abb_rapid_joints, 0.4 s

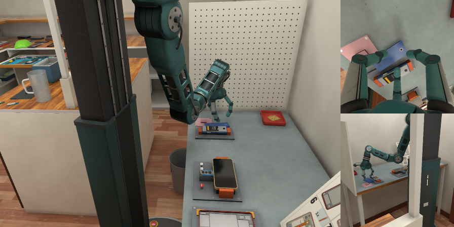R joints -69 14 102 23 -97 114, 223 382 57, 27 -3 -96, 72 -66 22, 49, tips 0 -34 153, 28 16 153, -28 16 152. Torso joints 701. Base. Camera 316 -682 629, -27 84 -47, 96 28 -4
MoveAbsJ [-68.9,14.0,101.6,22.8,-97.4,113.7], vmax, fine, tool0;
g_MoveTo 49.5;
Set_thumb [0.0,-33.5,152.7];
Set_index [28.3,16.4,152.6];
Set_middle [-28.4,16.4,152.2];
Set_torso [701.4];
Set_base [0.0,0.0,0.0];

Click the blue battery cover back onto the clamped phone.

MoveAbsJ [-68.7,13.3,100.2,22.8,-95.4,112.7], vmax, fine, tool0;
g_MoveTo 49.9;
Set_index [28.6,16.4,152.6];
Set_middle [-28.8,16.5,152.3];
